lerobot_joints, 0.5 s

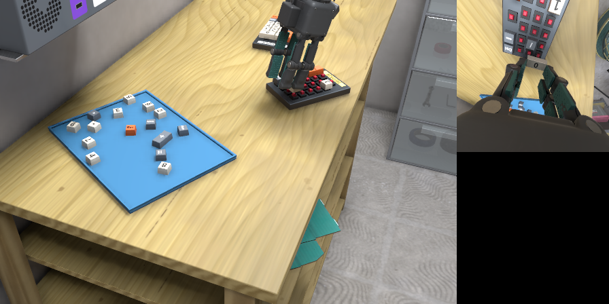R joints 157 37 -16 109 -20 -32 -57, 652 -535 73, 21 17 -96, -65 76 0, 34. Torso joints 546. Camera 555 317 539, 19 -77 -61, -97 -25 1
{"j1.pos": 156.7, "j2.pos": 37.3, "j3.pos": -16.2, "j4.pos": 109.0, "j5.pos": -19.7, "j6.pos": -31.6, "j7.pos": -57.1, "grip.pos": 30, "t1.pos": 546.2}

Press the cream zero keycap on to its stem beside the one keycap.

{"j1.pos": 164.9, "j2.pos": 41.6, "j3.pos": -26.1, "j4.pos": 111.0, "j5.pos": -23.1, "j6.pos": -33.2, "j7.pos": -62.9, "grip.pos": 22, "t1.pos": 546.3}
